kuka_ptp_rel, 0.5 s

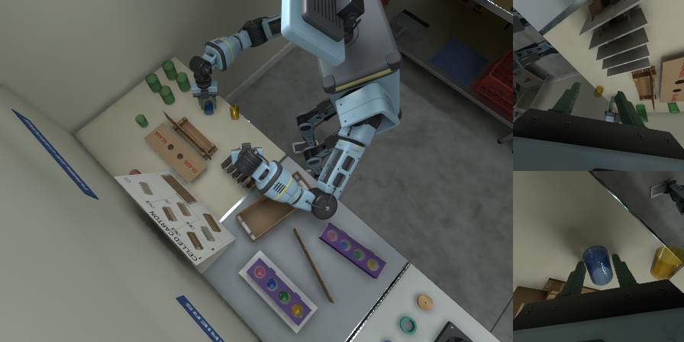R joints 87 11 -54 62 -114 86 133, 618 -51 846, 2 34 -94, -100 6 0, 49. L joints 73 52 -28 107 -83 99 133, 473 258 993, -1 -54 -84, 100 -3 1, 65. Torso joints 417. Base. Camera 494 695 2054, -4 -31 -95, -99 14 0

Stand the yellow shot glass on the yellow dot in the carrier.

R: PTP_REL {A1 1.16, A2 0.23, A3 0.37, A4 1.10, A5 0.63, A6 1.56, A7 1.05}
